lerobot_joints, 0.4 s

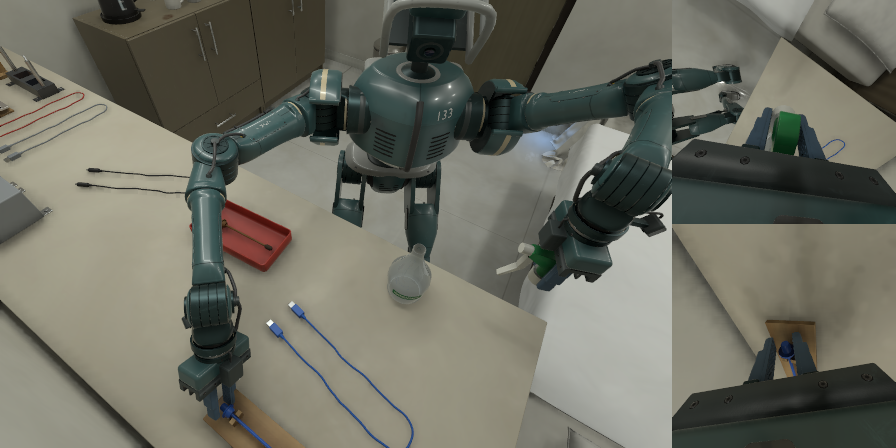R joints 98 40 -107 58 -87 55 -43, 690 -348 31, 48 1 -88, -78 47 -42, 24. L joints 136 28 -126 80 -49 90 118, 496 188 216, -1 1 -100, 98 -18 -1, 33. Torso joints 245. Base. Camera 815 -160 704, -63 -1 -77, -5 100 3
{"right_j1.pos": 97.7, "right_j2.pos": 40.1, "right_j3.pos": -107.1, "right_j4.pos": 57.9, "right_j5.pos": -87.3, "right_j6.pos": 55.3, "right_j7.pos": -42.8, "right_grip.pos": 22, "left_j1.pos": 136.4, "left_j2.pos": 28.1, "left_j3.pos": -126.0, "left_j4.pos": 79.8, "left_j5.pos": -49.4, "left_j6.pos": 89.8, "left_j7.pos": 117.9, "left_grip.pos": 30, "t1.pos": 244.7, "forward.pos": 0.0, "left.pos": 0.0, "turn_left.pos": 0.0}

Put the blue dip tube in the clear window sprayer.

{"right_j1.pos": 97.4, "right_j2.pos": 39.9, "right_j3.pos": -107.1, "right_j4.pos": 57.4, "right_j5.pos": -87.2, "right_j6.pos": 55.3, "right_j7.pos": -43.1, "right_grip.pos": 7, "left_j1.pos": 136.4, "left_j2.pos": 28.1, "left_j3.pos": -126.0, "left_j4.pos": 79.8, "left_j5.pos": -49.4, "left_j6.pos": 89.9, "left_j7.pos": 117.9, "left_grip.pos": 0, "t1.pos": 244.7, "forward.pos": -0.2, "left.pos": 0.1, "turn_left.pos": 0.0}
